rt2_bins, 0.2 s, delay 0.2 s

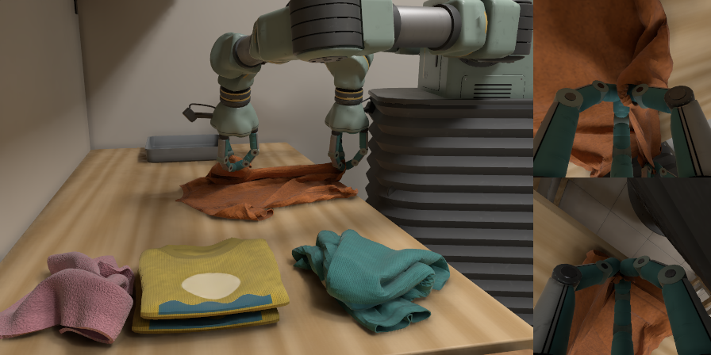R 287 15 42, 2 -21 -98, -34 92 -20, 1, tips 0 -10 145, 6 2 143, -7 5 144. L 524 120 60, 9 -34 -94, 57 -75 33, 0, tips 0 9 143, 5 -5 141, -6 -4 142. Base. Camera 364 1134 289, 9 -97 -24, -100 -9 0

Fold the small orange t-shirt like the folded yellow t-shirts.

0 127 130 126 124 128 128 217 128 128 128 128 128 128 128 128 128 127 133 123 123 127 128 232 128 128 128 128 128 128 128 128 128 128 128 128
